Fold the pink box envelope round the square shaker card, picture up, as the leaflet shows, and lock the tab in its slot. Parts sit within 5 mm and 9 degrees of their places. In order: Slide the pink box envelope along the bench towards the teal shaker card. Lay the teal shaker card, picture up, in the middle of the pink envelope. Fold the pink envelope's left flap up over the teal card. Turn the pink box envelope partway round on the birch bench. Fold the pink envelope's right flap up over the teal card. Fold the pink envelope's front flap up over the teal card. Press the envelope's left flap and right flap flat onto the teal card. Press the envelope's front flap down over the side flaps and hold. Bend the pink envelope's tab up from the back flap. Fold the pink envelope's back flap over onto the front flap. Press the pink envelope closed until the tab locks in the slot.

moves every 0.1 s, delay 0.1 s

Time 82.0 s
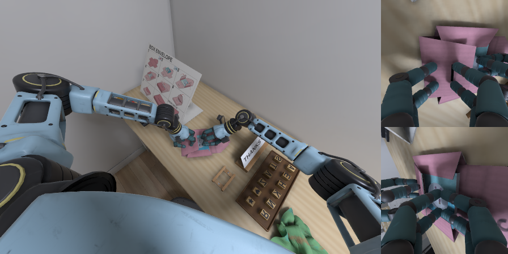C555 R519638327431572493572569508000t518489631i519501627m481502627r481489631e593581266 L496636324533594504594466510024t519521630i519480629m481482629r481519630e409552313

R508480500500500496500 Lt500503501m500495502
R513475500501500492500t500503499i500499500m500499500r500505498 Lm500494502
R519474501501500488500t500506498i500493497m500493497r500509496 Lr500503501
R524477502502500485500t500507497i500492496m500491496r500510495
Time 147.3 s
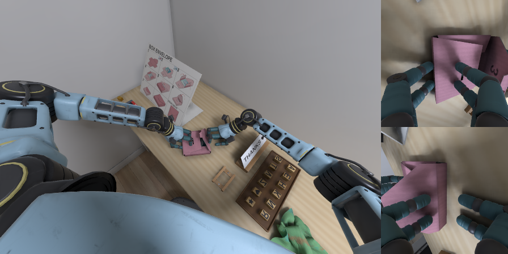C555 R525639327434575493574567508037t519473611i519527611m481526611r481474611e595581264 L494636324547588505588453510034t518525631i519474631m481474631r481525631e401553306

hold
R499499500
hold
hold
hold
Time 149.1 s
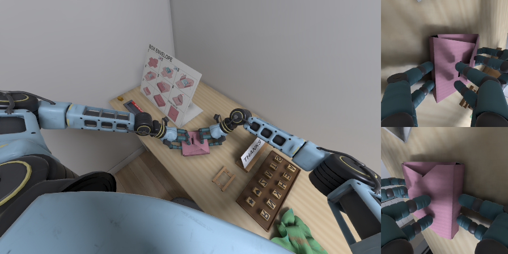C555 R517639326440580494579560509037t518474611i519527611m481526611r481474611e592578268 L492634323565576507575434508035t518525631i519474631m481474631r481525631e394554298

Rt501500500
Lm500502499
hold
Lm500502500
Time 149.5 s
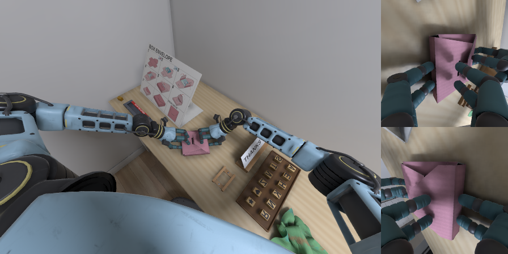C555 R517639326440580494579561509037t519474611i519527611m481526611r481473611e592578268 L492634324568573507573432508034t518525631i519475631m481475631r481525631e393554297

R500500499501500498500
R500502499501500496500
R499503499501500494500
R499503499501500493500
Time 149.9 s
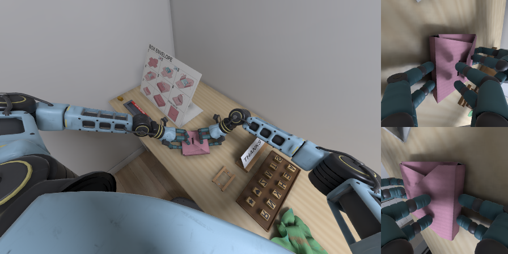C555 R517639326442581494581558509037t519474611i519527611m481526611r481473611e592578268 L492634324568573507573432508033t518525631i519475631m481475631r481525631e393554298

R500503499501500493500 Li500501500m500501500
R500503499501500493500
R500503499501500494500
hold
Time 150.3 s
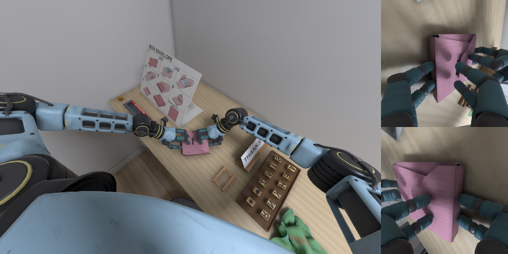C555 R517640326449586495585552509037t519474611i519527611m481526611r481473611e591577270 L492634324568573507573432508034t518525631i519475631m481475631r481525631e393554298

hold
hold
Rr500499500
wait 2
L502499499
L504499499
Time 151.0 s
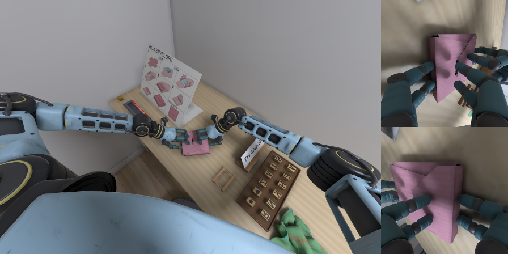C555 R517641326451587495586550510037t519474611i519527611m481526611r481473611e590576271 L492634324568573507573432508034t518525631i519475631m481475631r481525631e393554298

L504499499501500499500
L503499499501500498500
hold
hold
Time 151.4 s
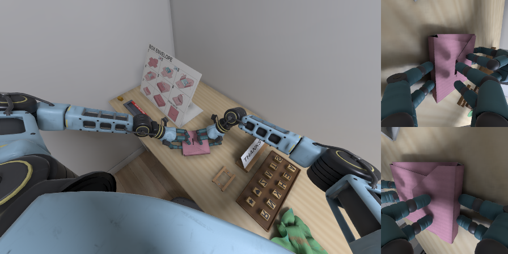C555 R517641326451587495586550510037t519474611i519527611m481526611r481474611e590576270 L493634324569572508572431508035t518525631i519474631m481474631r481525631e393554298

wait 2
Rm500501501 L500499499i500503500
R500500498500500501500 L499499499
L499498499
R500500498500500502500 L500497499
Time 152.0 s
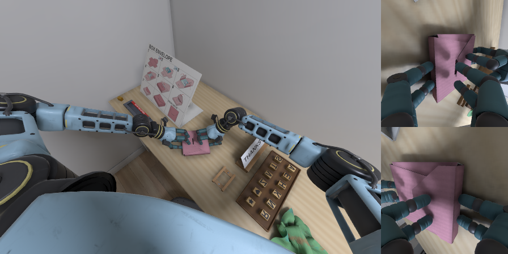C555 R517641326450587495586550510037t519474611i519527611m481527611r481474611e590576270 L492634324569572508572431508034t518525631i519475631m481474631r481525631e393554297

R500499499500500503500 L501497499
R501500499500500503500 L503498499
R501500499500500503500 L504499499
L505499499
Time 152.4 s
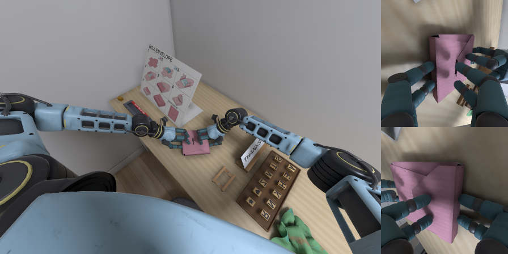C555 R517640326448585495585552509037t519474611i519527611m481527611r481473611e591577270 L492633324569572508572431508033t518525631i519475631m481475631r481525631e393554297

R501500499500500502500 Lm500502499
Rm500499499r500499500 Li500502499
Rr500501500 Li500502499
Rr500501500 Lm500502500
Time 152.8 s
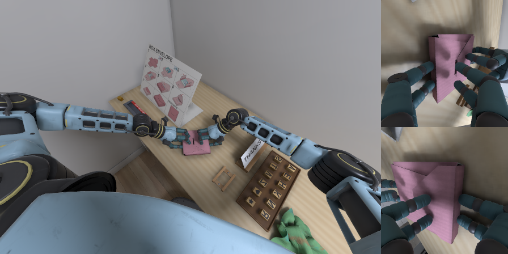C555 R517641326446584494584554509037t519474611i519527611m481527611r481473611e591577269 L493633324569572508572431508034t518525631i519475631m481475631r481525631e393554298

Rr500501500
Rr500501500
Rr500500499 L502500499500500500500
L502501499500500501500i500502500
R500499499 L501503499500500502500e505498506
Rr500500501 L501505499500500504500
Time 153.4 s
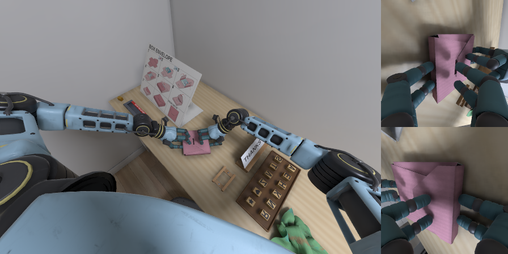C555 R517641326446584494584554509037t519474611i519526611m481527611r481474611e591577269 L493633324568572507572431508034t518525631i519475631m481475631r481525631e393554298

R500498499 L500505499499500505500
R500498499500500501500 L499505499499500507500
L498504499499500507500
hold
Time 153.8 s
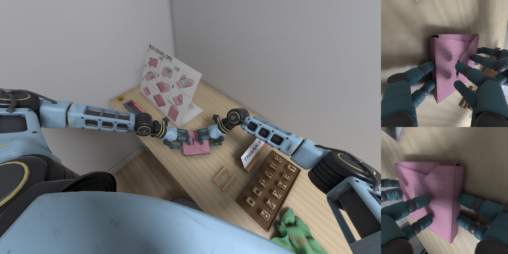C555 R517640326446584494584554509037t519474611i519527611m481526611r481474611e591577269 L493635324565575507575434508034t518525631i519475631m481475631r481525631e395554300

Li500499500m500500501
Lm500499500
hold
Lm500499500
Lt500496500i500504500m500504500r500495500
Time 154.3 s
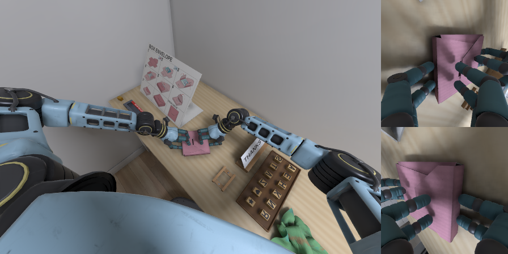C555 R517640326446584494583555509037t519474611i519527611m481526611r481474611e591577269 L492636324561579506578438508034t518525631i519475631m481476631r481525631e396553301

L499500498t500496499i500505499m500505499r500494499
L499502498500500501500t500497500i500504500m500503500r500496500
L501502498500500505500t500497499i500504499m500505499r500495499
L504502499499500509500t500494499i500508498m500509498r500491498
L506501500499500513500t501500500i500500501m500500501r500501500
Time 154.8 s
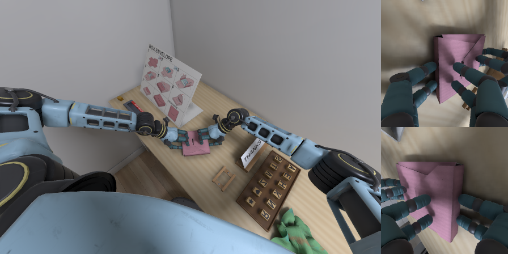C555 R517640326446584494583555509037t519474611i519527611m481526611r481474611e591577269 L492636324560580506579440508025t518521631i519480630m481480631r481520631e396554301

L506500500499500514500t500502501i500498501
L505500500i500497501m500497501r500505501
Rm500501501 L503500500500500506500m500498500
Rr500500499 Lm500498500r500503501
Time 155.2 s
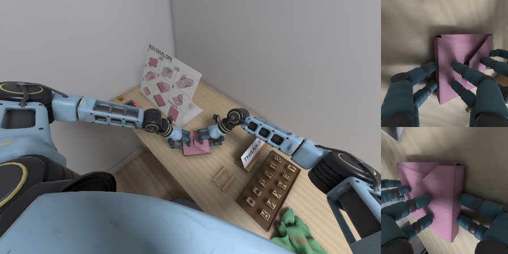C555 R517640326446584494583555509037t519474611i519527611m481526611r481474611e591577269 L493637324550587505586450509024t519520631i519480631m481480631r481519631e400553306

hold
Lm500500499
hold
Lt501501500i500501500m500501500
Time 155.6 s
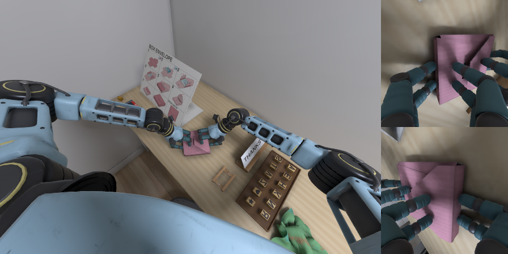C555 R517640327446584494583555509037t519474611i519527611m481527611r481473611e591577269 L493636324547588505588453509025t518520631i519479631m481478631r481521631e401553306

R501500499r500499500
R502500499500500501500
Lr500500501
R503500499 Lr500499500
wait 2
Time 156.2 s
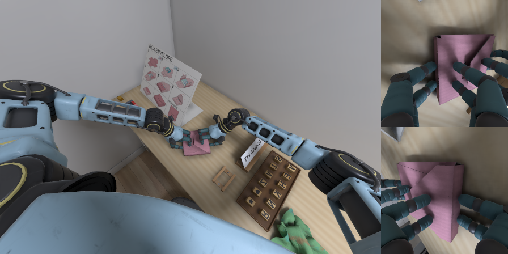C555 R518640326445583494583555509037t519474611i519527611m481527611r481474611e592577269 L493637324547588505588453509026t519521631i519479631m481479631r481522632e401553306

Lt500499501
hold
Lt499499500
Lr500499500
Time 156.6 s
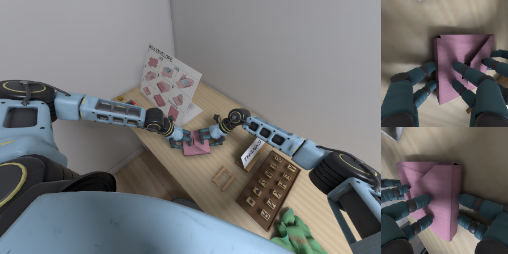C555 R518640326445583494583555509037t519474611i519527611m481527611r481474611e592577269 L493636324547588505588453509026t519521632i519479631m481479631r481521631e401553306

Rr500499501
hold
Li500501500
L500501499r500498500
L499501498
L498501498m500501500r500498500
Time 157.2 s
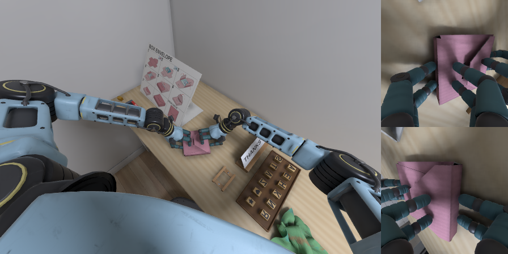C555 R518640326445583494583555509037t519474611i519527611m481527611r481473611e592577269 L493637324547588505588453509026t518521631i519479631m481479631r481521631e401553306

R500500499500500499500 Lr500498499
R500500499500500498500
R499500499501500497500
R499500499501500497500
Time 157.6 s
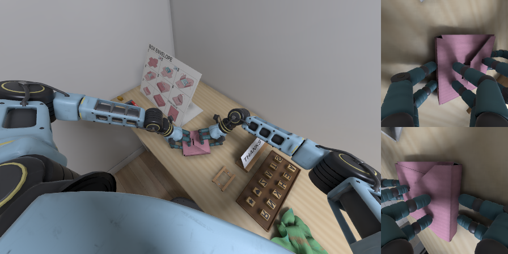C555 R518640326446584494583554509037t519474611i519527611m481527611r481473611e592577269 L493637324547588505588453509025t518521631i519479631m481480631r481521631e401553306

R499501499501500497500
Rr500500499 Lt501499500
hold
hold
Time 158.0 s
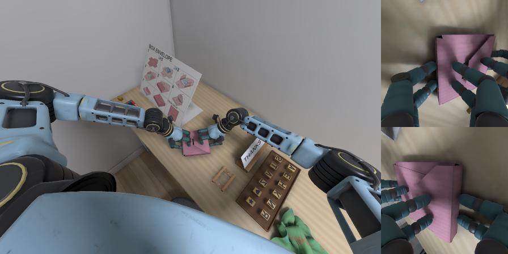C555 R518640327448586495585552510037t519474611i519527611m481527611r481473611e591576270 L493637324547588505588453509025t519521631i519479631m481480631r481521631e401553306

hold
Lt500499499
R501500499r500499500
hold
Rm500499500
Rm500499499
R501500499 Lt499500500
Rr500499501
hold
Lt500500501
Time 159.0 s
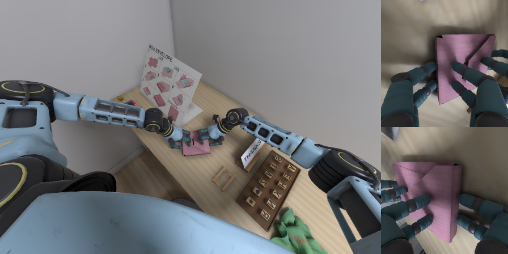C555 R518641327449586495585552510037t519474611i519527611m481526611r481473611e591576270 L493637324547588505588453509024t518520630i519480631m481480631r481520631e401553306

Rm500501500 Lt500501501r500499501
L501501499
L503501500
L504501500r500499500
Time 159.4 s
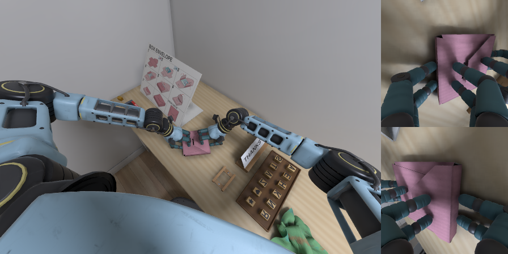C555 R518641327449586495585552510037t519474611i519527611m481526611r481473611e591576270 L493637324547588505588453509025t518521631i519480631m481480631r481520631e401553306

R501500499 L504501500
R502500499 L504501499
hold
R502500499 L503501499
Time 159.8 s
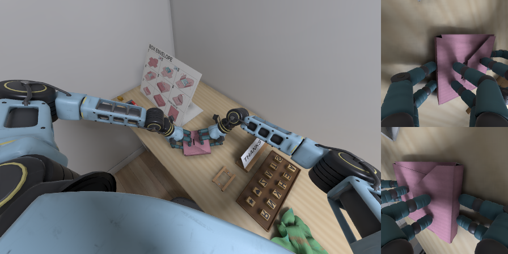C555 R518641327449586495585552510037t519474611i519527611m481526611r481473611e592576270 L494637324547588505588453509025t518521631i519479631m481479631r481520631e402553307

Lr500501501
hold
hold
L502501499r500501500
R500499499500500501500r500500499 L503501499500500499500
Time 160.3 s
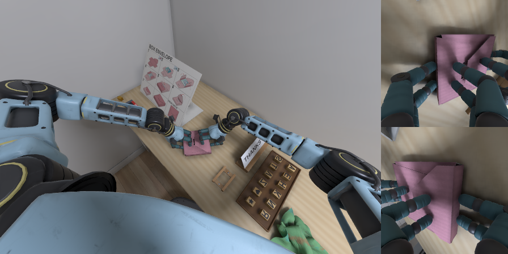C555 R519641327449586495585552510037t519474611i519527611m481526611r481473611e592576269 L494637324547588505588453509025t518521631i519479631m481479631r481520631e402553307

L504501499m500500499
L504500499i500500499r500501500
L503500499500500499500
R500500499 Lt501500500
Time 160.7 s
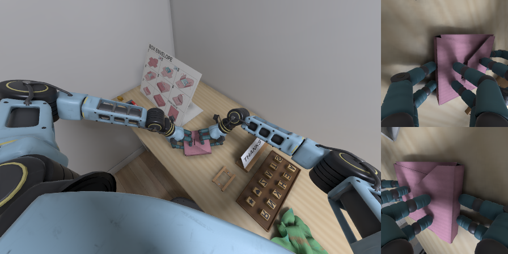C555 R519640327448585495585552510037t519474611i519527611m481526611r481474611e592577269 L495637324547588505587452509026t518521631i519479631m481479631r481520631e402553307

Rr500499501 Li500501500
Rm500501501 Lr500501500
Lt500499499i500502500m500502500
hold
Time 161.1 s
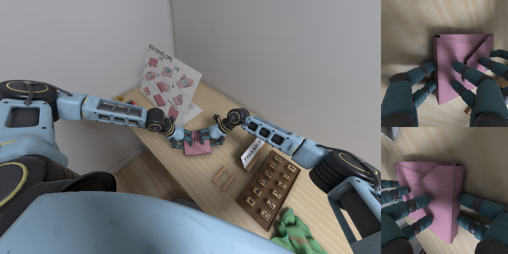C555 R519640327448585495585552510037t519474611i519527611m481527611r481474611e592577269 L495637324548588505587452509027t519521631i519478631m481478631r481520631e402553307

L500500499500500499500
R500500499500500501500 L498499499501499497500
L496495499498496497500t500496500i500506499m500506499r500494499
L494489498494489499500t500493498i500511497m500511497r500489497
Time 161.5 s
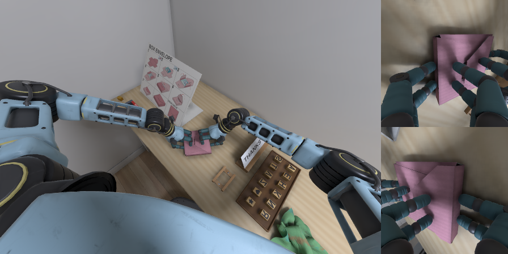C555 R519640326448585495584553510037t519474611i519527611m481527611r481473611e592577269 L495637324549587505587451509026t519520631i519479631m481479631r481521631e401553306

R501500499 L494486499491484502500t500495498i500509497m500509497r500490497
R502500499500500499500 L496486498489480503500t500496499i500506498m500507498r500494498
R502500499 L497488499488479504500t500505502i500493502m500495501r500508502
L499489499488479504500t500506502m500493502
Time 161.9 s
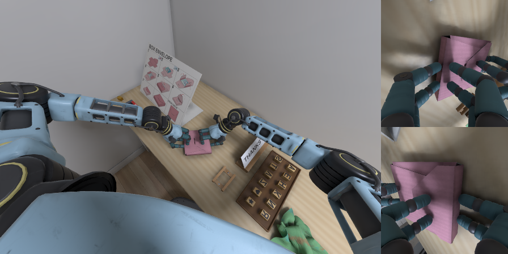C555 R519640327447585494584553509037t519474611i519527611m481527611r481473611e592577269 L493633324548588505584453527011t519515629i519488628m481485629r481511628e399553304

L499492498489479505500m500493502
L501494499489478505500m500497501e507496507
Rm500500499 L502496499490478505500e508496508
L503497499490478505500e510497509
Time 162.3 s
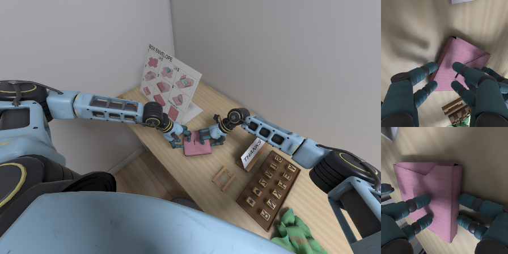C555 R519641326448585494585552509037t519474611i519527611m481527611r481473611e592576269 L492630324542591505576462553024t519520631i519480631m481479631r481520631e400552305

L503498499490478505500
L503498499490477505500
L504498499491477505500
Rm500500501 L504499499492477505500
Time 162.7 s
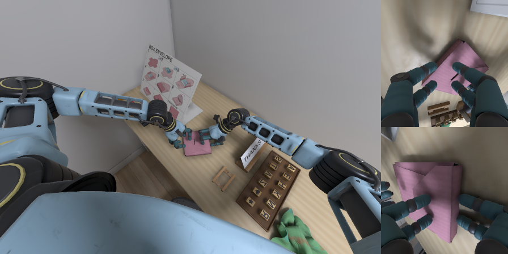C555 R519641326448585494585552509037t519474611i519527611m481526610r481473611e592577269 L493630324536593504561474575024t519520631i519480631m481479631r481520631e403551308

L504500499492478505500
L504500500492477505500
L505500500493477505500
L506500500493477504500e515497510
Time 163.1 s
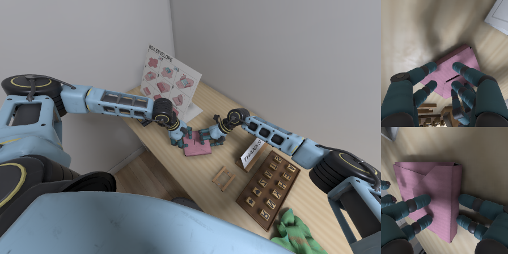C555 R519641326448585494585552509037t519474611i519527611m481526611r481473611e592577269 L494630324529596503539485591024t519520631i519480631m481479631r481520631e407552310

L507499499494477504500e516497510
L507499500494477505500e517498510
L507499499494477505500e517501509
L508500500494476505500
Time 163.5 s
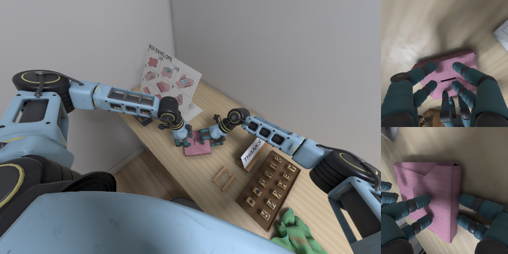C555 R519641326448585494585552509037t519474611i519527611m481526611r481473611e592576269 L496630324523597503514494599024t519520631i519480631m481479631r481520631e411551313

L506500499496480504500
L504500499
L502500499499495501500
hold
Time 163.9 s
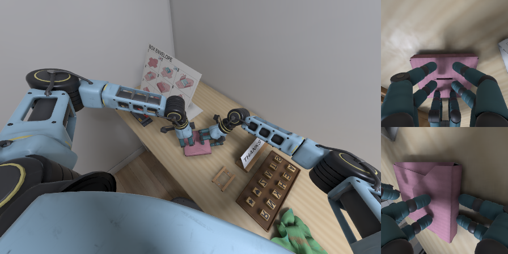C555 R519641326448585494585552509037t519474611i519527611m481526611r481473611e592577269 L498630324518598502490500600024t519520631i519480631m481479631r481520631e415552316

hold
hold
Lt500504501i500496501m500496501r500504501
Lt500520503i500477503m500477503r500523503
Lt500545499i500451498m500452498r500545499
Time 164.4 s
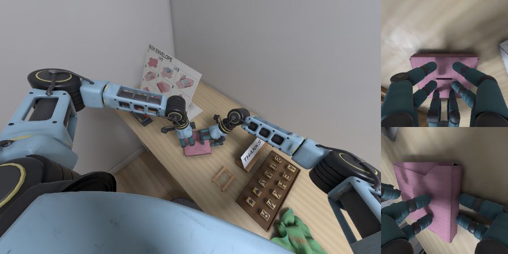C555 R519641326448585494585552509037t519474611i519527611m481526611r481473611e592577269 L498630324518598502489500599026t519521631i519479631m481479631r481521631e416552316

Lt500560487i500440488m500442488r500557490
Lt500547483i500452483m500449480r500549483
L500499499t500528485i500472485r500534482
Lt500514489i500483487m500483487r500519486
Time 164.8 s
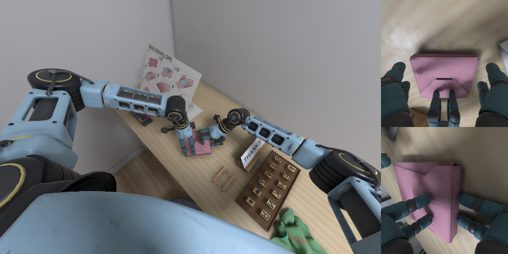C555 R519641326448585494585552509037t519474611i519527611m481526611r481473611e592577269 L498630324518598502489500599112t519574627i519429629m481430629r481568630e416552316

hold
hold
L498500498501500498500t500488508i500513508m500513508r500488507
R499500499 L497500498501500495500t500487509
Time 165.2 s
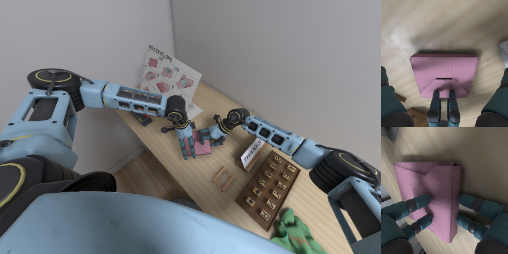C555 R519641326448585494585552509037t519474611i519527611m481526611r481473611e592577269 L498630324518598502489500599112t519594613i519407614m481409616r481594614e416552316

L495501498501500493500t500487508i500513508m500513508
R498499498 L495501499501500491500t500489507i500511507m500511507r500490506
Rm500501500 L495501498501500491500t500490506i500513508m500513508r500489507
L495501498501500491500t500487507i500512507m500512506r500487508
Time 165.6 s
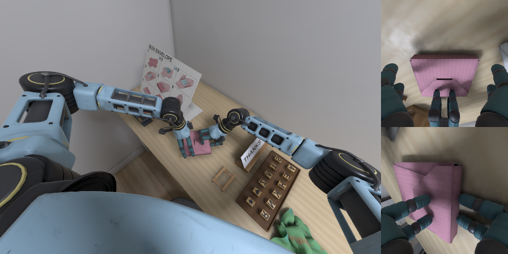C555 R519641326448585494585552509037t519474611i519527611m481526611r481473611e591577269 L496630324524597503489500599112t519578624i519422624m481423625r481581622e411552313

L495501498501500492500t500488505i500512505m500512504r500487507
L495501498501500492500t500489503i500511503m500511502r500488504
L495501499501499492500t500488501i500511501m500514501r500489502
L495501498501499492500t500488500i500513500m500512500r500487500
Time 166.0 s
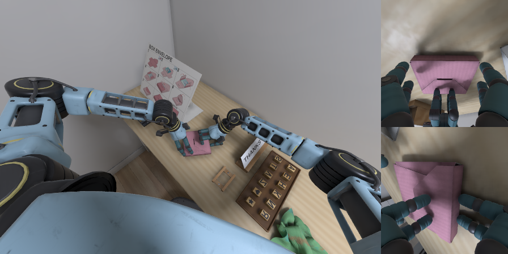C555 R518641326448585494585552509037t519474611i519527611m481527611r481473611e592577269 L495631324534594504489500599111t519563631i519436631m481437631r481566630e405553309

L495501498501500491500t500495500i500506500m500505500r500489500
L495501498501500491500t500496500i500504500m500503500r500495500
L495501499501500491500m500502500
L495502498501500492500t500494501i500507501m500508501r500494501
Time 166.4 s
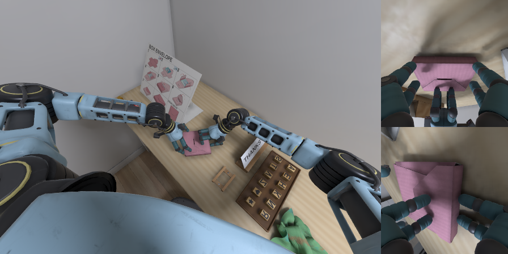C555 R518641326448585494585552509037t519474611i519527611m481527611r481473611e592577269 L493631324543590505489500599091t519553631i519446631m481447631r481553631e400554305

L498505499t500499500i500502500m500501500r500498500
L500509499t500497500i500505500m500504500r500494500
L503511499t500502499i500499499m500497499r500501499
L503510499r500501500
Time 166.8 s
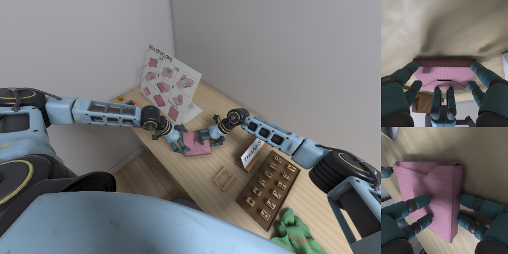C555 R519641326448585494585552509037t519474611i519527611m481527611r481473611e592577269 L493633324550587506489500599083t519550631i519450632m481451631r481550631e397555302

Lt500502500m500497500r500502500
Li500499500
hold
L501500499
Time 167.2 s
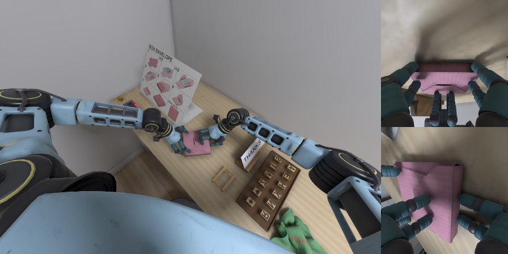C555 R518641326448585494585552509037t519474611i519527611m481527611r481473611e592577269 L493635324550587506489500599086t519551631i519449631m481449631r481551631e398556303

hold
hold
L502501499
L503503499
L503504499
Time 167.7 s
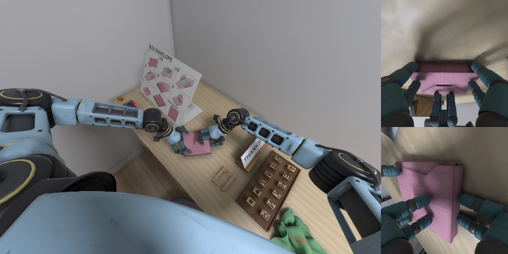C555 R518641326448585494585552509037t519474611i519527611m481527611r481473611e592577269 L493636324550587506489500599087t519551631i519449631m481449631r481551631e399556303

L502504499
hold
hold
L502503499
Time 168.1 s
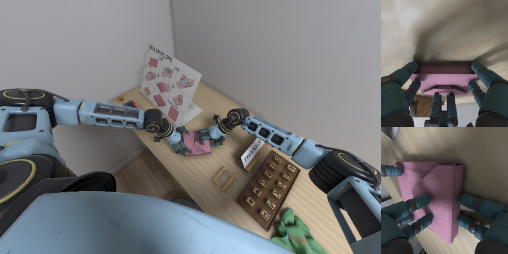C555 R519641326448585494585552509037t519474611i519527611m481527611r481473611e592577269 L494637324550587505489500599087t519551631i519449631m481449631r481551631e399557304

Rm500499499r500501499 L503502500
hold
L504502500
Lt499499500
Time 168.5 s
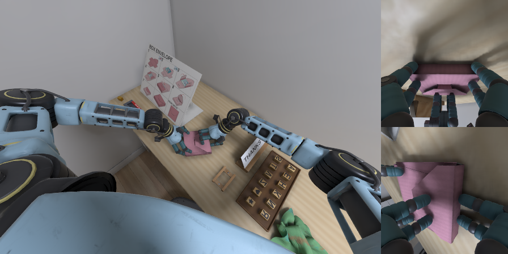C555 R519641327448585494585552509037t519474611i519527611m481527611r481474611e592577269 L494637324550587505489500599087t519551631i519449631m481449631r481551631e400557304

R500500499
hold
Li500501501
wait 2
R501500499r500500501 L502501499
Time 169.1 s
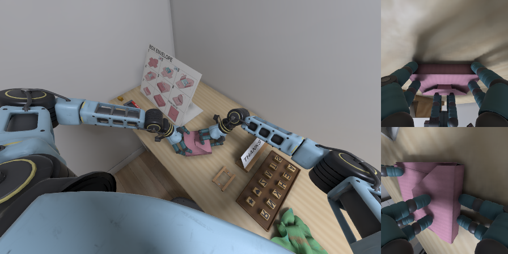C555 R519641327448585494585552509037t519474611i519527611m481527611r481474611e592577269 L495637324550587505489500599087t519551631i519448631m481449631r481551631e400557304

R501500499500500501500
R502499500500500502500 L502500499
R502499500500500503500 L502499499i500502500m500501500
R502499499500500503500 L502498499
R501499499500500503500 L501497499
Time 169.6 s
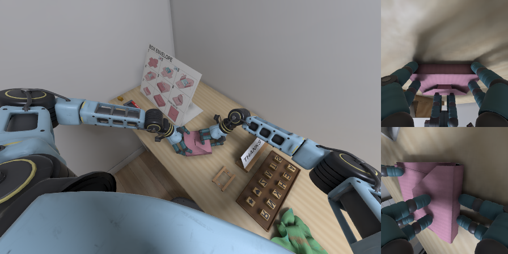C555 R519641327447585494584553509037t519474611i519527611m481527611r481473611e592577269 L495637324550587505489500599086t519551631i519449631m481449631r481551631e400557304

R501499499 L498494499r500499500
L495492499
hold
Rr500500499 Li500499500
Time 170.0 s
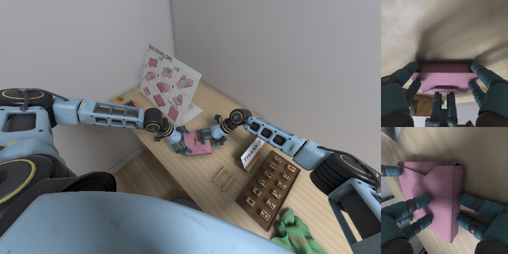C555 R519640326444583494582556509037t519474611i519527611m481526611r481473612e592577268 L494635324549587506489500599085t518551631i519450631m481449631r481551631e399556303

hold
R501500499 Lt501500500m500499500
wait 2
Lm500501501r500499501
Lm500496500r500503500
hold
Lm500495499r500504499
Lm500496499r500504499
